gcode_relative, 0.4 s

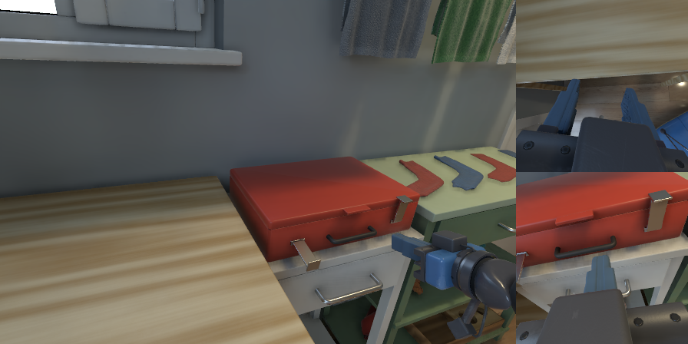R 518 -464 773, 82 -47 -31, -50 -87 0, 0. L 498 197 880, 56 -16 -81, -62 -73 -29, 55. Base. Camera 447 63 1103, 57 -71 -41, -76 -64 5

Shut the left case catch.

T1 G91 G1 X22.7 Y55.7 Z-8.8
